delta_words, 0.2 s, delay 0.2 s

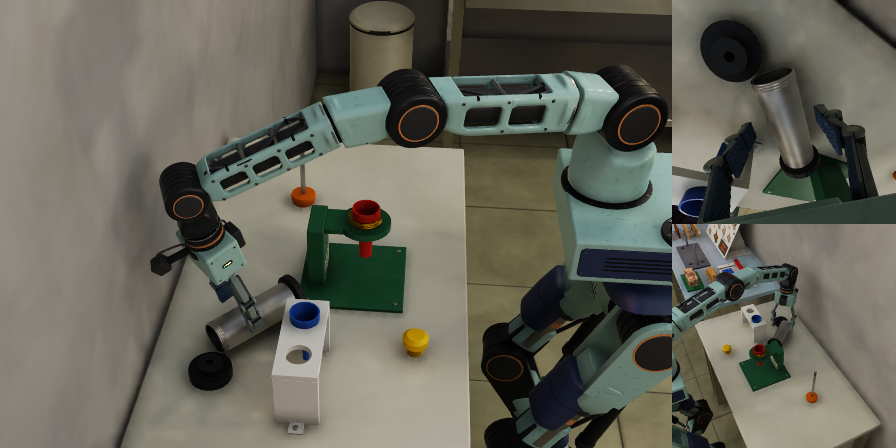R -168 1059 1143, 20 97 16, -61 -1 79, 84. Base. Camera 1133, 0 61 79, 100 0 0

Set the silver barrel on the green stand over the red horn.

R right 7 down 36 away 8 tipaway 0 B500500500
